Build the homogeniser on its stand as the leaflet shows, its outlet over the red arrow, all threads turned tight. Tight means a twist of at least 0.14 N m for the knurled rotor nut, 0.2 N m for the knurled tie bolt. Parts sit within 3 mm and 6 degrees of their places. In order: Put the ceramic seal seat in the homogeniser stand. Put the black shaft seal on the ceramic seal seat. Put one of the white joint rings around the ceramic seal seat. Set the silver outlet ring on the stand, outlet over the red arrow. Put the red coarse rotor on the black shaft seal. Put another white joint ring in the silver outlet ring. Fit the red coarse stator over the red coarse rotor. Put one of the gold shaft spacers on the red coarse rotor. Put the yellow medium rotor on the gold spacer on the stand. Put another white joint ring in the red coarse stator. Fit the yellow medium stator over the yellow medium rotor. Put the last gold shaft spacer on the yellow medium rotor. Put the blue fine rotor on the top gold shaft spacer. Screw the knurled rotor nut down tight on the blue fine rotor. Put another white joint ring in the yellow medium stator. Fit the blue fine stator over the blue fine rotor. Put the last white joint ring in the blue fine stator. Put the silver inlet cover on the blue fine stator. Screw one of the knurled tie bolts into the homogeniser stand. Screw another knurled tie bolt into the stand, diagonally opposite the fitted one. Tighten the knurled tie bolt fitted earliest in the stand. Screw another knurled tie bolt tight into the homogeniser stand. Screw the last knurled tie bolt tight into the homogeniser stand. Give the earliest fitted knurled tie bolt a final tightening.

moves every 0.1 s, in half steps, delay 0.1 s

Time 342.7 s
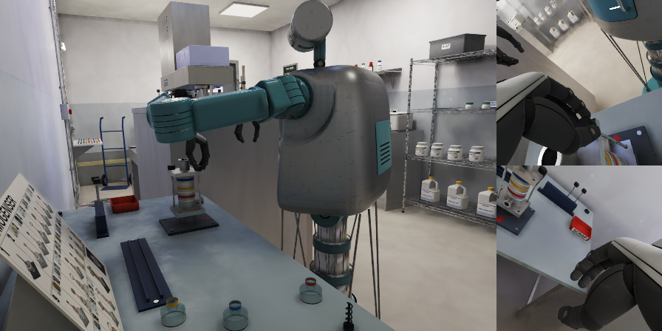C510 R499531599500600500402500482038t514520624i524573625m507573625e583490645 L457543515500600501424501435013t525464623i524436626m505437624e457504435

Lt494476489
Lt494476489
Lt494476489i498517494
Lt497477490i498516494m500511495
Lt497489496i499508498m500505498
L502498499t500501500i499500500m501500500
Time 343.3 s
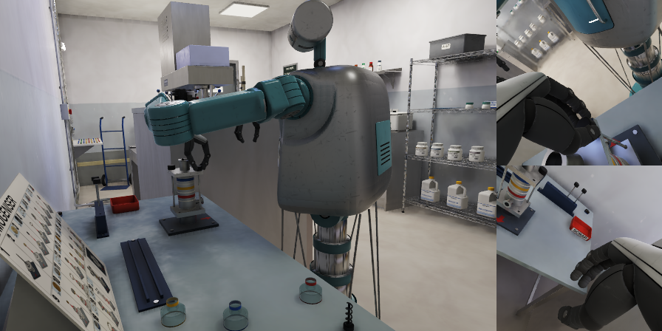C510 R499531599500600500402500481038t514520624i524573625m507573625e583490645 L457543515500600500419500442013t524464623i524436625m505437624e456504438

L502498501i499499500m500499500
L503498503t500501500i499498500m500498500
L503480503t500501500i500498500m500498500
L501454502t499499500i500499500m500499500
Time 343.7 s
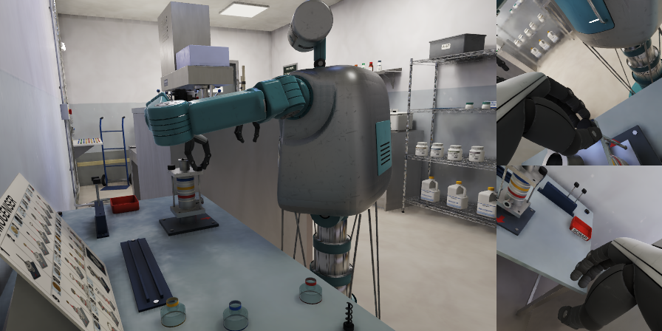C510 R499531599500600500402500481038t514520624i524573625m507573625e583490644 L458542515500600500419500442018t525468624i523434626m505434625e456504438

L497438503500496500500t497507500i500494500m500494500
L491438505500490500500t495510501m501493501
L476450509500478500500t494510501m501495501
L458466514500462500500t494506500e500480494
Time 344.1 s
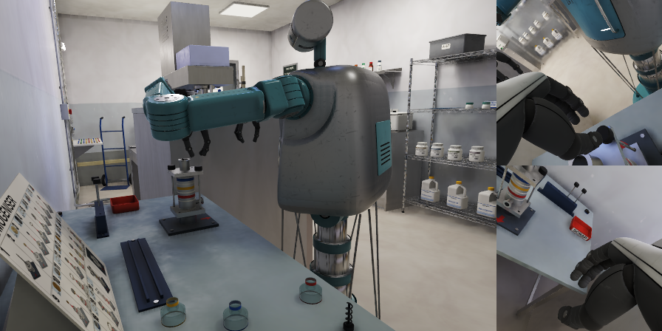C510 R499531599500600500402500481038t514520624i524573625m507573625e583490645 L456531516500600500422500438031t521474624i523429626m505429625e455501439

L443482518500446500500m501500500
L429494522500434500500t497501500
L427506523500432500500
L433514521501438502500
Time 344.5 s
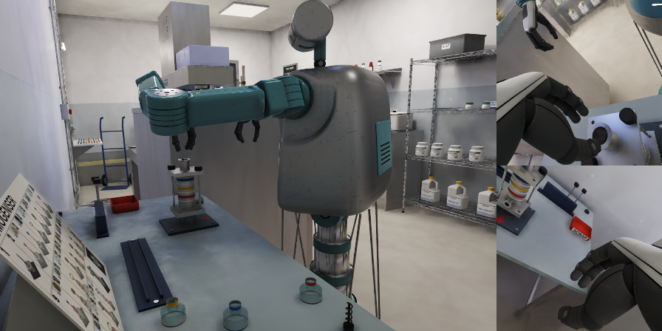C510 R499531599500600500402500481038t514520624i524573625m507573625e583490644 L442528521501600499458500409035t516478624i523428626m506428625e455498438

L448524515501450502500
L463530510501466502500
L481526505501482502500
hold
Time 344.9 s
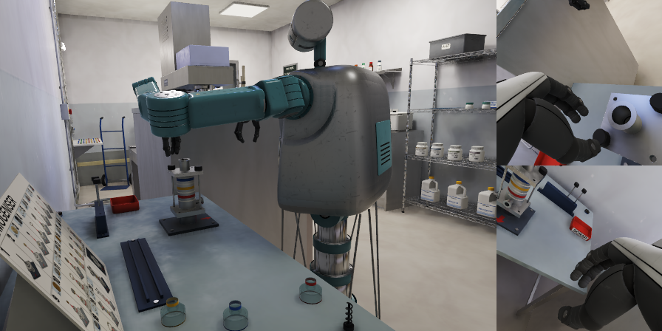C510 R499531599500600500402500481038t514520624i524573625m507573625e583490645 L434532523500600499482499402035t515478624i523428626m507428625e456499438

hold
L500500500
L500500500500500500500
L500504500
L500524500
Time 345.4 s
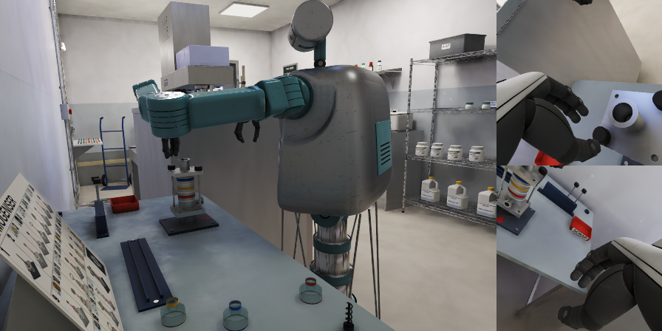C510 R499531599500600500402500481038t514520624i524573625m507573625e583490645 L433533524500600500484500401035t515478624i523428626m507428625e456500437

L500542500t500497500i501503500m500503500
L501548502t500494499i500504499m500503499
L501542502t500497500i500503500m500503500
L500526500t500494500i500507500m500507500
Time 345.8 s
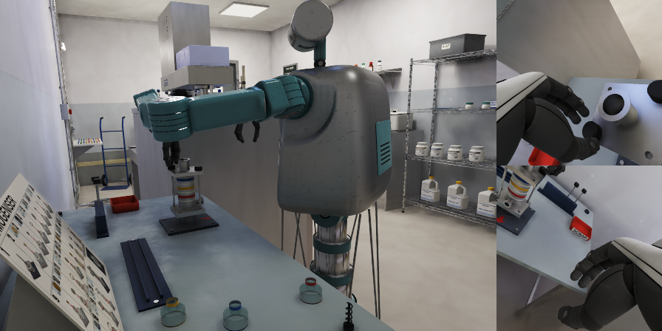C510 R499531599500600500402500481038t514520624i524573625m507573625e583490645 L433541524500600500484500401029t515475624i524431625m506431625e456502437

Lt500490500i500511500m500511500
Lt500489500i500511500m500511500
Lt500492497i499504498m500503498
Lt502481492i498508496m499507495
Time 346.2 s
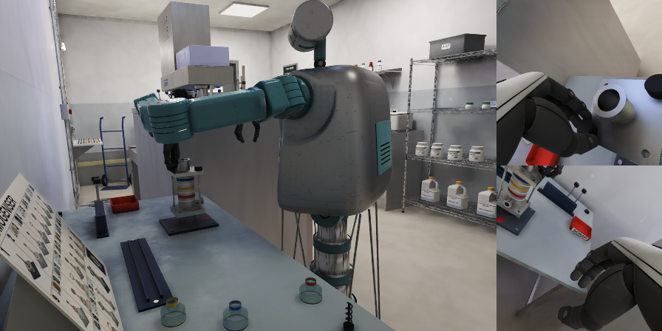C510 R499531599499600500402499481038t514520624i524573625m507573625e583490644 L433543524500600500484500401018t515471625i524438627m507437627e457503437

L500502500500510500500t503474489i498511494m499510493
L498500501500550500500t503476491i498511496m499510495
L498498501500594500500t502481494i498509497m500508497e471508573
L499498502500618500500t499494498i499503499m500503499
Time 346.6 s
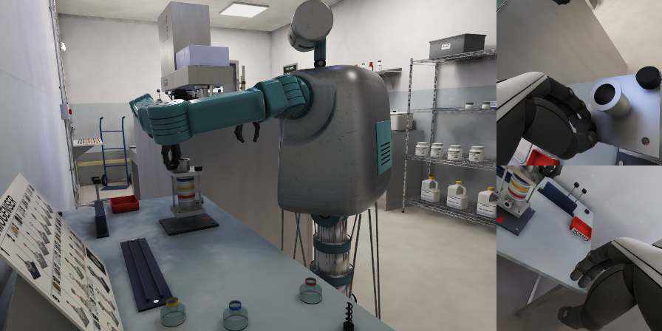C510 R499531599500600500402500482038t514520624i524573625m507573625e583490644 L433544524500600500452500412016t518468624i524437625m506437624e454504444

L501498502500608500500t498501500i500500501m500499500
L502498499500526500500t497502500i500499500m500498500
L502498499498434501500t497502500e516494439
L501500498498386501500
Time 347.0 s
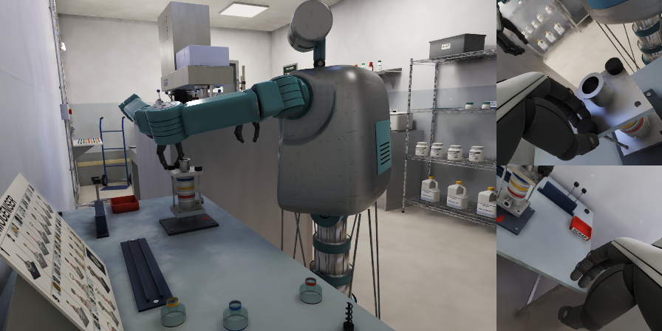C510 R499531599500600500402500481038t514520624i524573625m507573625e583490644 L433544524500600500427500432021t516472624i524435626m506436624e451505454

L501500498500378500500m500499500
L500500500502384499500
L500500500502392501500
L502500499502398501500t500497501i500499500m501499501
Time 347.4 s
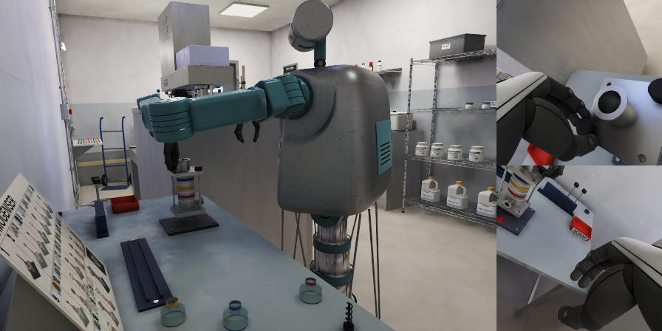C510 R499531599499600500402499481038t514520624i524573625m507573625e583490644 L433544524500600499502499400022t515472624i524435625m506435625e457503436

L502500499502402501500
L501498502502414499500t500496500e498514507
L499498502502480499500t500499500m500501500
L499500502500552500500t501488497i499506499m499506498
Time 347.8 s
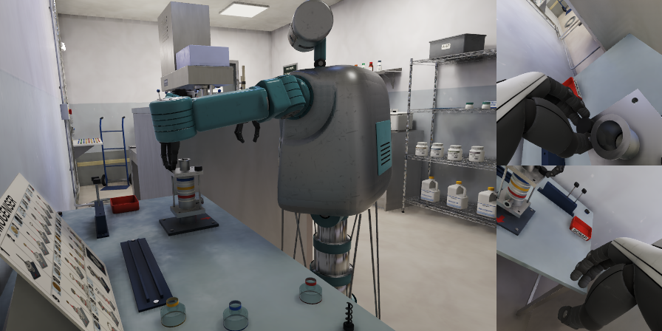C510 R499531599500600500402500482038t514520624i524573625m507573625e583490645 L434543524500600499556499417021t515470625i524434625m507434626e459503432

L498500499500590500500t503477492i499511497m499511496
L498500501502598499500t503470487i498514495m499514494
L497498503502602499500t501472488i498514495
L499498502502612499500t499472488i498515495m500514494
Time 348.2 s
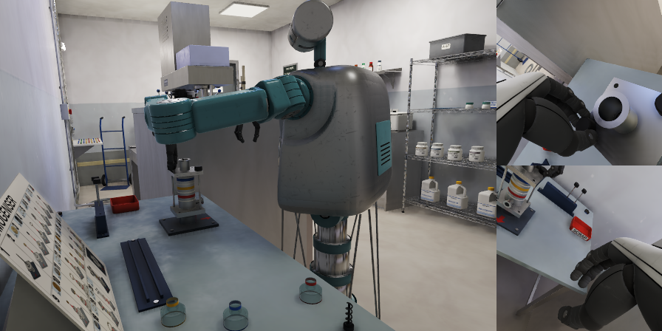C510 R499531599499600500402499481038t514520624i524573625m507573625e583490645 L433544523500600499503499400016t518467624i523436625m506436625e459503433

L499498502500620500500t498479492i499511497m500511496
L499498504500626500500t499493498i500504499m500504499
L501498504499612498500t500501500i499500500m500499500
L502498501499528498500t499501500i499499500m500498500
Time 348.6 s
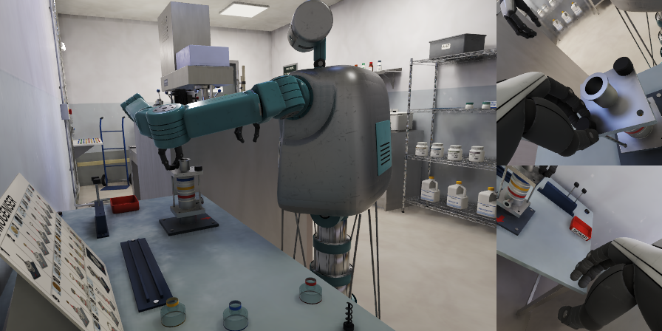C510 R499531599500600500402500482038t514520624i524573625m507573625e583490645 L433544524500600500422500438017t521468624i524435625m506436625e451507455

L502498501500436500500t498501500i500498500m500497500
L501500498500386500500m500498500
L502498499502378499500
L501498502502386499500m500501500
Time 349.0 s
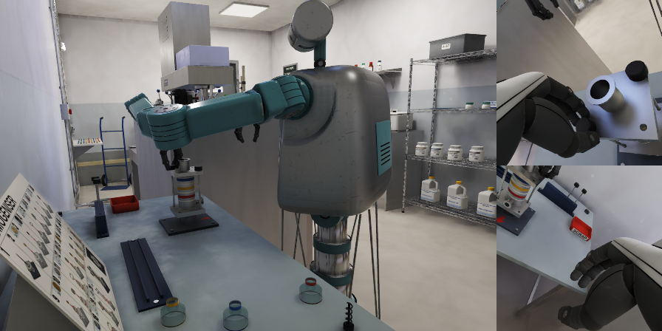C510 R499531598499600500402499481038t514520624i524573625m507573625e583490644 L433544523500600499473499404021t519470624i524433625m506433625e456506439

L502500501502396499500
L502500501502400499500t497500500i500504500m501504500
L502500501502400501500t497500500m501504500
L501498502502414501500i500504500m501505500e500520508
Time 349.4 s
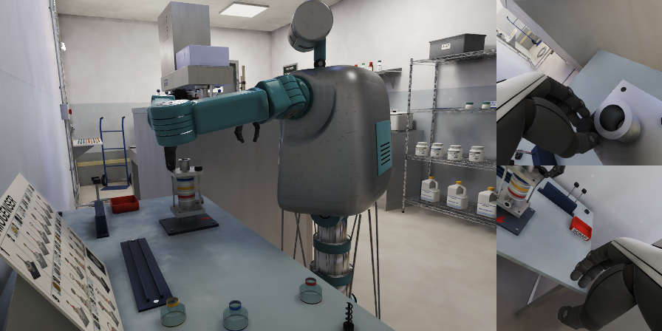C510 R499531599500600500402500481038t514520624i524573625m507573625e583490645 L434544524500600499545499411020t516471625i524435625m506435626e459504432

L500500500502482499500t500494499i499501500m500502499
L499500498499554498500t502481494i499506498m499507496
L498500499500594500500t503471489i498511496m499512494
L498500501500602500500t502470488i498514495m499514494
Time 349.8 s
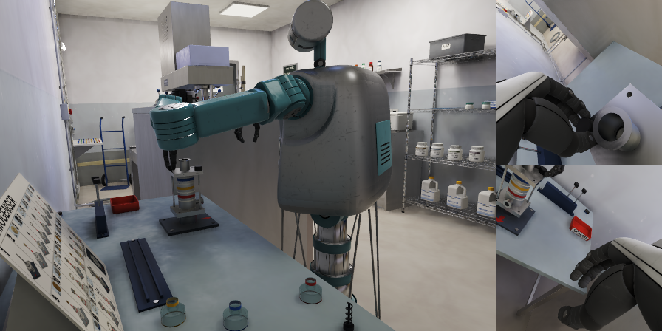C510 R499531599499600500402500481038t514520624i524573625m507573625e583490645 L434544523500600499526499404016t519468624i524436625m506436625e459506432

L499498502500606500500t498479492i498511496m500510496
L501498502500616500500t495482493
L501498502502622499500t496488496i499507498m501505498
L501498502500626500500t499497500i500502500m500501500
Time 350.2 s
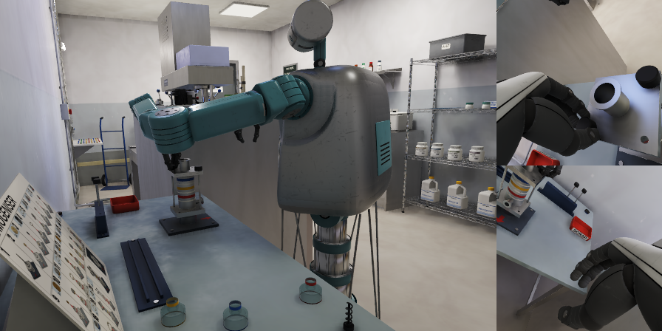C510 R499531599500600500402500481038t514520624i524573625m507573625e583490645 L433544524500600500449500414015t523467624i523436625m505438624e454510446

L501498502500598500500t498501500i500499500m500499500
L499498502498508501500t497502500i500497500m500499500
L498500501498422501500t496503500i500496500m500498500
L501500496498382501500m500498500
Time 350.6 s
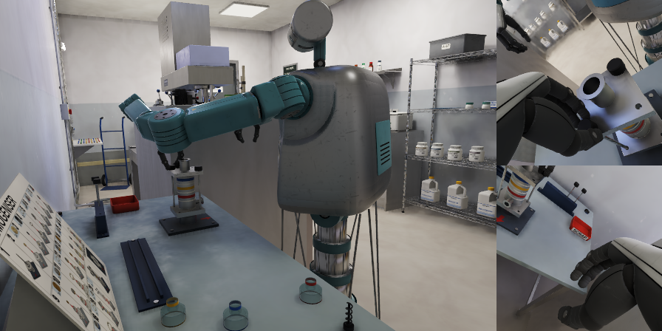C510 R499531599500600500402500481038t514520624i524573625m507573625e583490645 L433543524500600500430500429019t523470624i523434625m505436625e452510455

L501500498500378500500i500499500m500499500
L501500502501386502500i500501500e531476420
L501500502501392502500t494499500i501500500m501501500
L502500499502396501500t494501500i501504500m501504500
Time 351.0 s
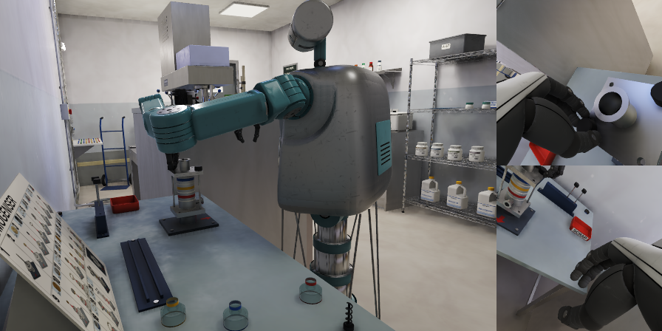C510 R499531599499600500402499481038t514520624i524573625m507573625e583490645 L433544524500600499506499400022t521471624i523433625m506435625e458508436

L502500501502398499500e507524496
L501500502502434499500i500504500m500499500
L500500500500512500500i499504500e502516501
L499500498500578500500i500504500
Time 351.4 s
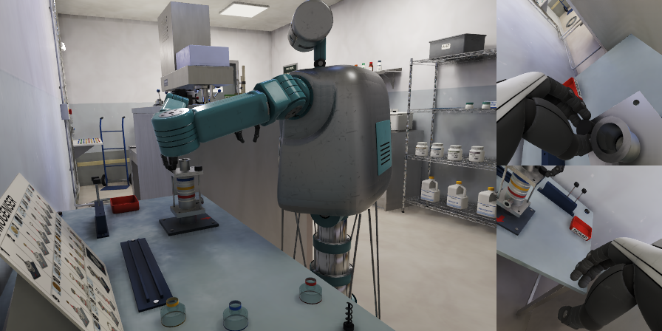C510 R499531599500600500402500482038t514520624i524573625m507573625e583490645 L434543524500600499551500414021t516472624i524437625m506435625e460510433

L498500499500604500500t500493498i499502499m500504499
L498500499500608500500t501481494i498508497m500510497
L498500501499614498500t502472489i497514495m499515494
L498500501499622498500t501475491i498513496m499512495
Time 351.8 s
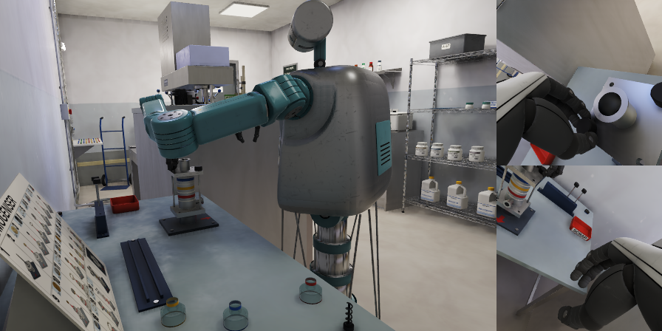C510 R499531599499600500402500481038t514520624i524573625m507573625e583490645 L433544524499600499488499401017t518469624i524436625m506437625e458511436

L500498500500626500500t499491497i500506498m500504498
L502498501500620500500t498502500i500501500m501499500
L502498499500546500500t497503500i500499500m501497500
L500500500500450500500t496503500m501497500
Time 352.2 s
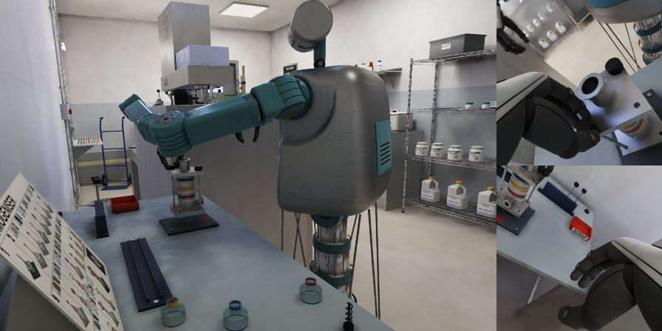C510 R499531599500600500402500482038t514520624i524573625m507573625e583490645 L433543524500600500420501440020t519471624i524436625m506437625e452512457

L499502498499392502500t497502500i500497500m500497500
L501500498500378500500t497501501i500501500m500500501e534490395
L500498500500380500500t498501501i500501500m500504501
L501500502502386499500t499501500i500501500
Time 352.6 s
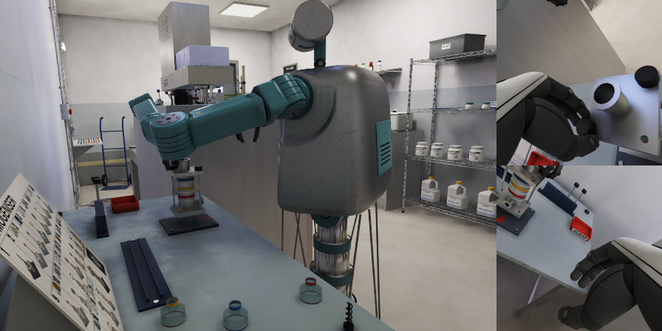C510 R499531599499600500402499481038t514520624i524573625m507573625e583490644 L433544523500600499478499402024t516473624i524434626m506434625e456512443

L502500499502416501500t500496499i500502499m500501499
Lt501487497i499507498m500504497
L501500496502510501500t502477493i498511497m499509495
L501500496502546499500t502476491i498513496m499512495
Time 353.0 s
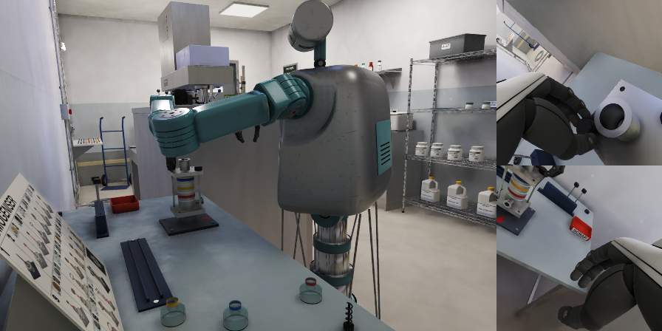C510 R499531599500600500402500481038t514520624i524573625m507573625e583490645 L434544524500600499524499403018t516469624i524436625m506436625e460510434

L499498496500568500500t502478492
L497498497500578500500t501477491i498515495m500513495
L499498498500582500500t498476490i498517494m501513494
L501498498500584500500
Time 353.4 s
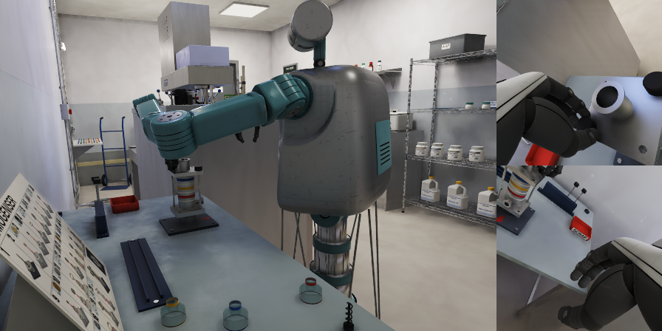C510 R499531599500600500402500482038t514520624i524573625m507573625e583490645 L433544523500600500469500405015t521466623i524435625m505437625e457512441

L501498498500566500500t495477490
L503498497498534501500
L503498495498512501500
L503498495
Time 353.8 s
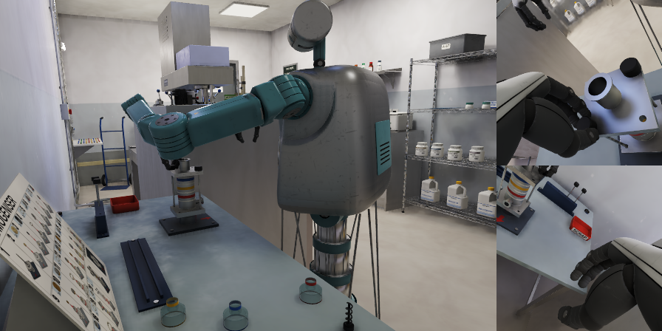C510 R499531599500600500402500481038t514520624i524573625m507573625e583490645 L433544524500600501443500418015t521466623i525435625m506437625e454513448

Lt493477490
Lt496483494i497513496m500509496
Lt498494498i499504499m500503499
Lt500501500i500499500m500499500
Lt500501500
Lt500502500i500499500m500498500
Lt500502500i500498500m500498500
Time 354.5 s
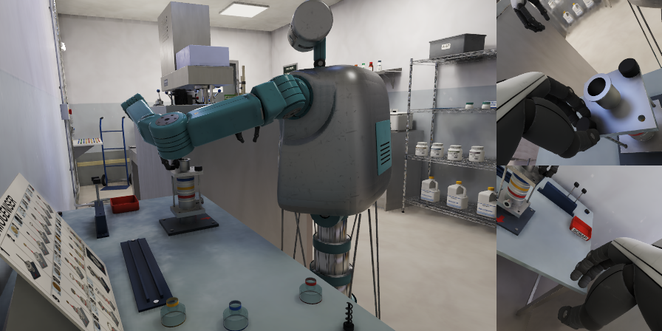C510 R499531599500600500402500481038t514520624i524573625m507573625e583490644 L433543523500600501442500419019t521468623i525433626m505434626e454513449

hold
Lm501500499
L500500500500492500500t500502500m501500499
L501500502498450501500
L501502504498406501500t494501501i499504500
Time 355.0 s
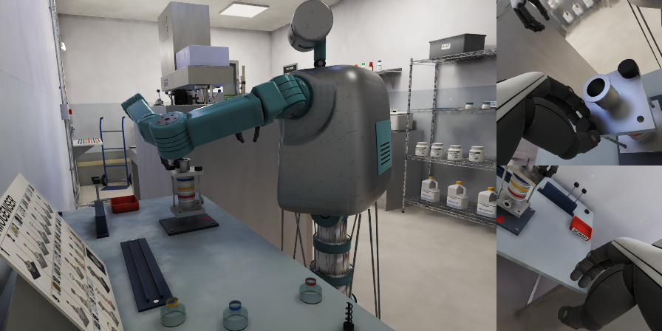C510 R499531599500600500402500481038t514520624i524573625m507573625e583490644 L433543523500600500447500415023t521470623i525431626m506432625e455513445

L503500503500388500500t494499501i499506500m500499501
L503500503502390501500t495497501i499506500
L501500502504424501500t499496500i499501499m500499500e516480460
L499500498504472499500t500499499i499503499m500501499
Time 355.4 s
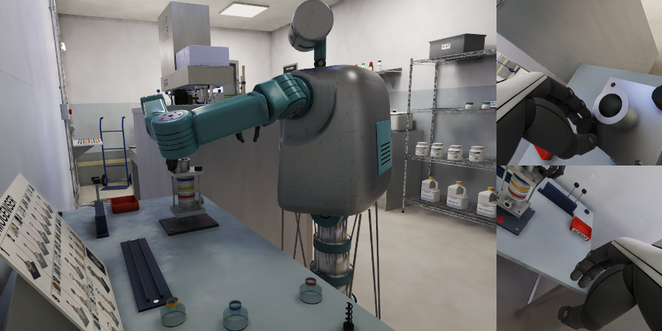C510 R499531599499600500402499481038t514520624i524573625m507573625e583490645 L434544524500600499519499402022t515470625i524436626m506431626e460509433

L499498496502518499500t502487496i499508498m500507498
L501500496500552500500t503476491i498514496m500512496
L499500496500570500500t504471488i497518494m499514495
L499500498500580500500t502473489i497519493
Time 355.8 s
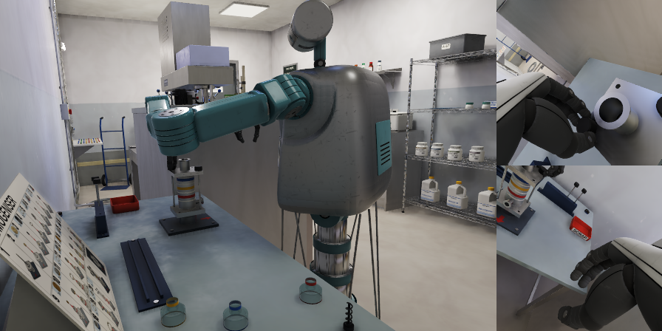C510 R499531599500600500402500482038t514520624i524573625m507573625e583490645 L433544523500600500501500400016t517467623i524435626m506435624e459510436

L499500498498582501500t500477491i497518494m500510496
L499498498498582501500t497475490i497520493m501510496
L501498498500560500500t496475489
L503498497500530500500
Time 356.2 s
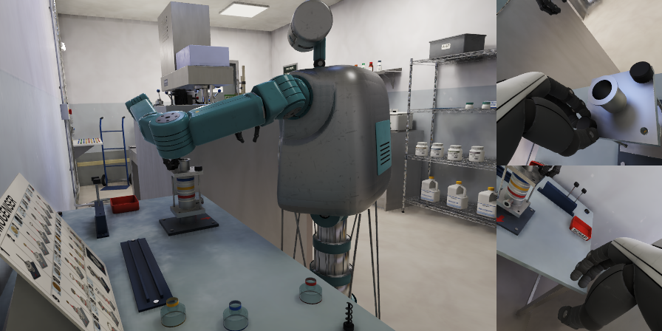C510 R499531599500600500402500482038t514520624i524573625m507573625e583490645 L433543523500600500453500412015t521466624i524435626m505437624e455512445

Lt493475489
hold
Lt491475489
Lt495484494i498514496m501506497
Lt498496499i500503499m500501499
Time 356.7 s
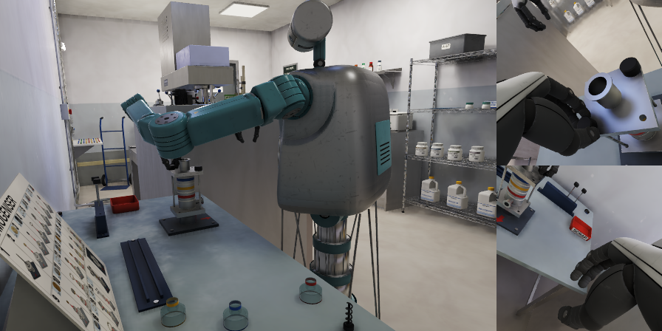C510 R499531599500600500402500481038t514520624i524573625m507573625e583490645 L433543523500600501443501418015t522466624i524434626m505437624e454512448

Lt500501500i500499500m500499500
Lt500501500i500499500m500498500
L503500497t500502500i500498500m500498500
Lt500502500i500498500m500499500
Lt500503500i500498500
Lt500502500
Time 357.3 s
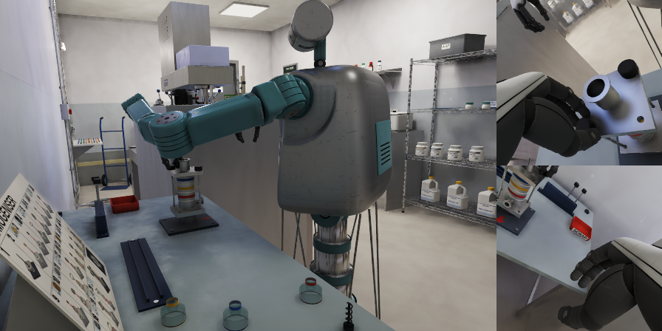C510 R499531599500600500402500481038t514520624i524573625m507573625e583490644 L433543523500600501442500419021t522468624i524431626m505433625e454512448

L500500500498484501500t500502500i500498500m500499500
L501500504498440501500m500499499
L501502504500402500500t493499500i499508499m502499500
L502500501502388499500t493498501m502498501
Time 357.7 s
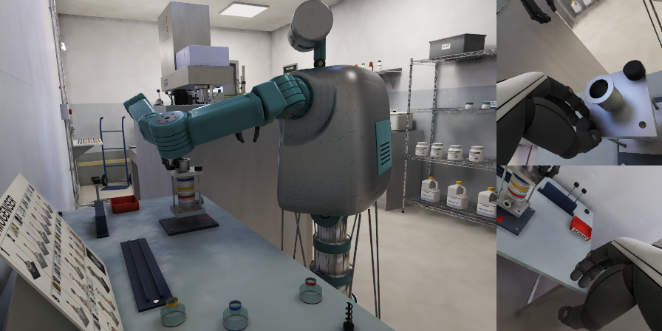C510 R499531599500600500402500481038t514520624i524573625m507573625e583490644 L433543523500600499458499409024t522470624i524430626m505432625e455512444

L501500502502394499500t494496500i500508499
L501498502502434501500t498500500i500501499
L499500498502482501500t501491497i499506498m500505498
L499500496502526499500t504479492i498511496m499510496
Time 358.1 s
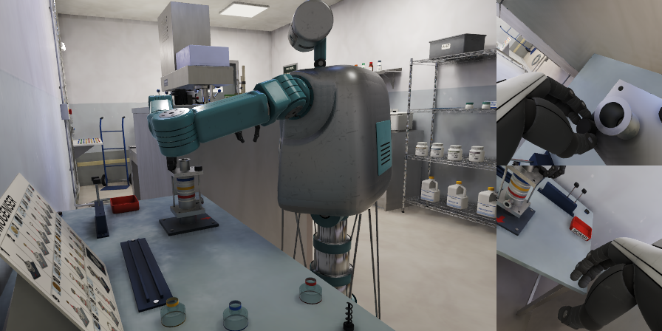C510 R499531599499600500402499481038t514520624i524573625m507573625e583490645 L434543524500600500525500403022t515470624i524436625m507431625e460509433

L499500496500556500500t504477491i498513496m499511496
L497498497500574500500t503479492i497514496
L498498499500580500500t502477491i497516495m500509497
L499498498500582500500t498481493i497516495m501507498
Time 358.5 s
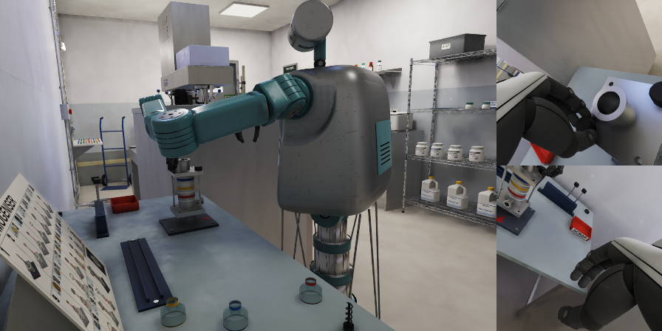C510 R499531599500600500402500482038t514520624i524573625m507573625e583490645 L433544523500600500484500401016t520466623i524435626m505436624e457511439

L501498498500580500500t496479491i498518494m501507497e474502563
L499498498498554501500t495480492
L499498498498524501500t495479491m500508496
Lt495477490m500511495
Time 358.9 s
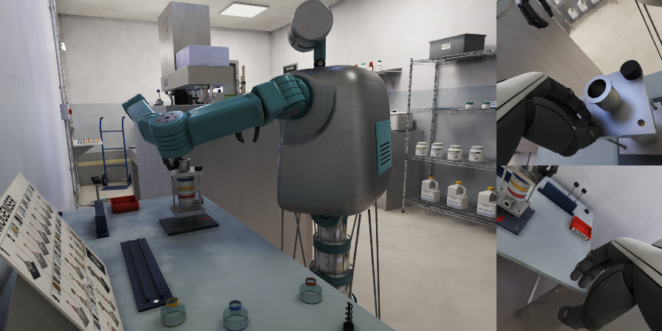C510 R499531599500600500402500481038t514520624i524573625m507573625e583490645 L433544523500600500443500418013t522465623i524438625m506435624e454512448

Lt494477490
hold
Lt496487496i498508498m500506498
Lt500499500i500501500m500501500
Lt500501500i500499500m500499500
Lt500502500i500499500m500499500
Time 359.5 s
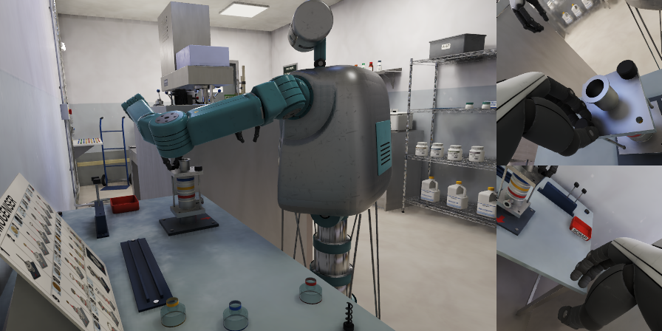C510 R499531599499600500402499481038t514520624i524573625m507573625e583490645 L433543523500600500442500419015t522465623i525437626m505434624e454512448

Lt499502499i500499499m500498499
hold
hold
Li499500500
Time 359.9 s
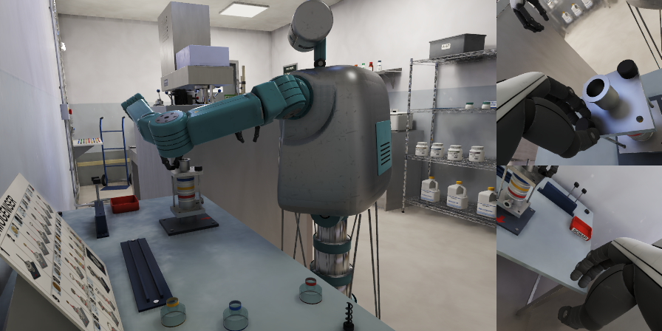C510 R499531599500600500402500481038t514520624i524573625m507573625e583490645 L433543523500600500442500419019t521467623i525435625m505431624e454512448

L501500502500476500500t500501500i499499500m500499500
L501502504500430500500
L501502504500396500500t494502502i499500500m501502502
L503500503500388500500t494506502i499500500m501508502
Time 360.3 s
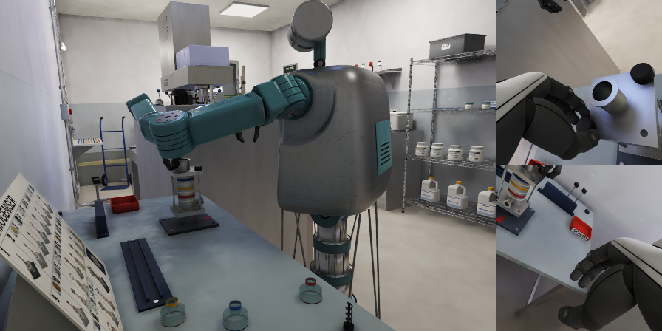C510 R499531599500600500402500481038t514520624i524573625m507573625e583490645 L433544523500600499481499402022t520469623i524433625m505431624e457511439

L503498503502402501500m501510501
L502498499502444501500t498500500i500501500m501503500
L501500496502490499500t500486496i499507498m500503497
L500502494499532498500t502474492i499512497m499508495
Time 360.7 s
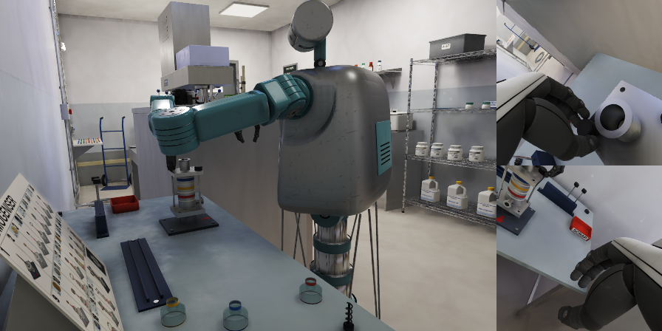C510 R499531599500600500402499482038t514520624i524573625m507573625e583490645 L434543524499600500524500403022t515472624i524434625m507436626e460509433

L498500494500560500500t502475491i499512497m499510495
L499500496500576500500t501481494i499511497
L498500499500582500500t499480493i498514496m500511495
L500498500499584498500t497480492i497516495m501512495
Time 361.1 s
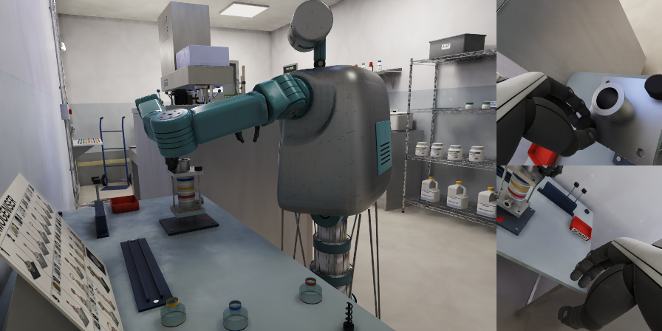C510 R499531599500600500402500482038t514520624i524573625m507573625e583490645 L433544523499600500475500403015t522465623i524434626m505436625e457511439

L502498499499576498500t494478490i497518494m501512494
L504498499500548500500t492478490
Lt491478490
Lt489478490m501511495
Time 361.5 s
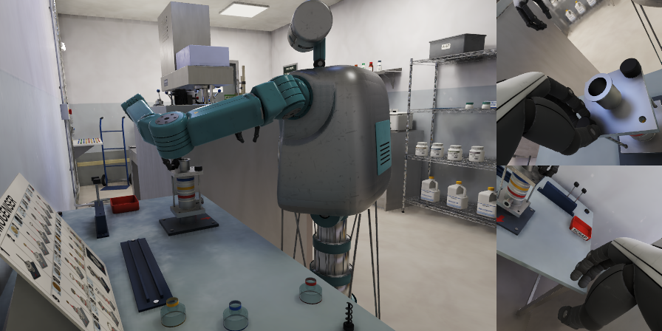C510 R499531599500600500402500481038t514520624i524573625m507573625e583490645 L433544523500600501443501418013t525464623i524435625m505437624e454512448

L503498497498502501500
Lt490479491i498516494
Lt494490497i499508498m501505498
Lt500500499i500499500m500499500
Lt500501500
Lt500502500i500498500m500498500
